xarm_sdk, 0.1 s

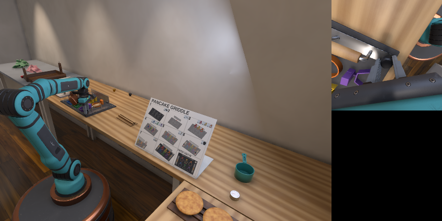R 359 162 35, 0 0 -100, -83 -56 0, 28. Base. Camera -375 -1085 695, 74 52 -43, 58 -81 3
arm.set_servo_cartesian([359.4, 162.0, 35.3, 180.0, 0.1, -56.2])
arm.set_gripper_position(220)
base.move(0.0, 0.0, 0.0)

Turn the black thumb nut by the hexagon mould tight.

arm.set_servo_cartesian([359.1, 161.7, 35.5, 179.9, 0.1, -91.7])
arm.set_gripper_position(146)
base.move(0.0, 0.1, 0.0)
